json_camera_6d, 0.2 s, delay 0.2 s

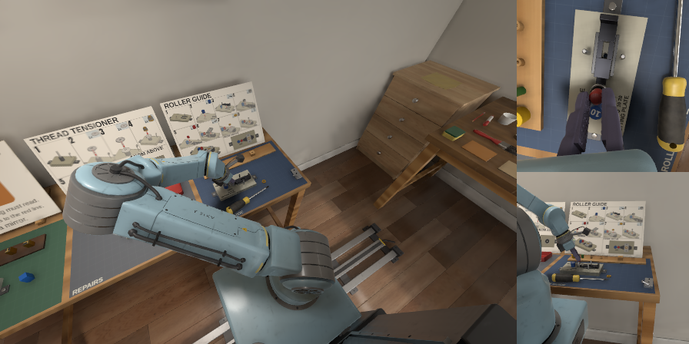R -113 35 808, 29 31 91, 74 53 -42, 15. Camera 713, 0 -62 -78
{"arm": {"position": [-0.113, 0.035, 0.808], "rotation": [0.605, -0.793, 0.075, 0.742, 0.526, -0.416], "gripper": 0.015}}

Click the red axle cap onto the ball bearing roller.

{"arm": {"position": [-0.113, 0.037, 0.812], "rotation": [0.605, -0.793, 0.075, 0.742, 0.526, -0.416], "gripper": 0.000}}
